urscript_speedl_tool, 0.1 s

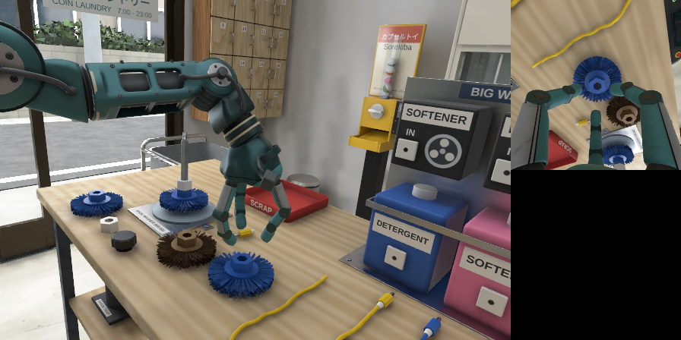R 4 270 521, 0 100 0, -97 0 24, 50, tips 0 -33 152, 29 17 153, -29 17 153. Base. Camera 366, 2 30 95, 100 -7 0

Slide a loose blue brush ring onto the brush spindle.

speedl(in_tool([-0.001, 0.010, 0.059, 0.00, 0.00, 0.79]), a=5)
rq_move(180)
set_thumb([0.000, 0.036, -0.010])
set_index([-0.040, -0.026, -0.015])
set_middle([0.047, -0.023, -0.015])
set_base([0.000, 0.000, 0.00])
